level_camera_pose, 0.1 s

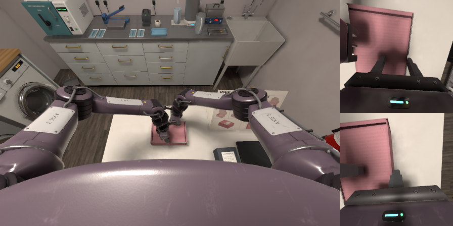R 8 764 376, -26 97 0, -1 0 100, 0. L -14 743 253, 17 98 -9, -1 -9 -100, 61. Base. Head 0 60. Camera 827, 0 87 50, 100 0 0
R502691344474597500499500600000 L497686313517598491499491400061 B500500500 E500500

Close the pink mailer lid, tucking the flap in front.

R503690344474596500499500600000 L497685313518598490499490401061
